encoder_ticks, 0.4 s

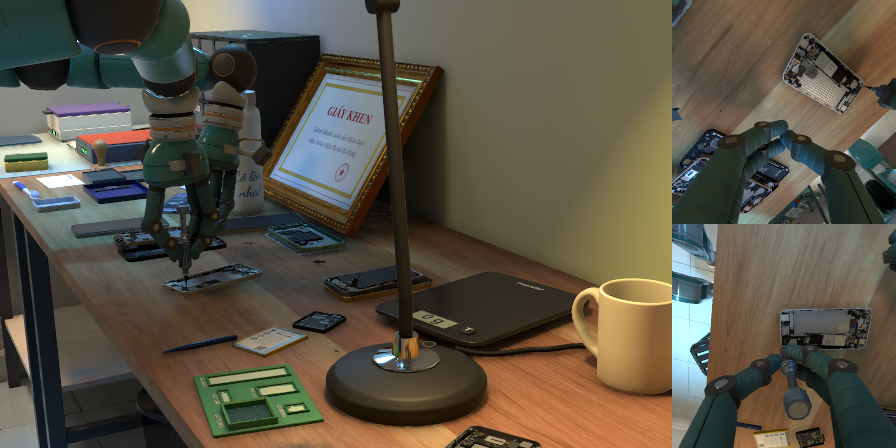R joints 118 56 -94 101 97 -73 52, 506 -109 65, 0 0 -100, 95 30 0, 4, tips 0 -10 145, 12 8 146, -12 12 145. L joints 108 27 -70 46 -81 95 -95, 581 20 56, -28 -12 -95, -70 -65 29, 0, tips 0 4 144, 12 -4 146, -12 -5 146. Torso joints 384. Base. Camera 172 -1256 391, 43 87 -25, 90 -45 -2
3389,2680,979,3201,3149,1222,2637,4,0,-10,145,12,8,146,-12,12,145,3271,2350,1251,2575,1130,3126,967,0,0,4,144,12,-4,146,-12,-5,146,384,0,0,2048

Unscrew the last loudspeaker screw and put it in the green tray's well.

3385,2678,978,3200,3146,1225,2638,0,0,3,138,12,3,144,-12,-5,138,3271,2350,1250,2574,1130,3126,966,0,0,3,144,12,-3,146,-12,-4,145,384,0,0,2048
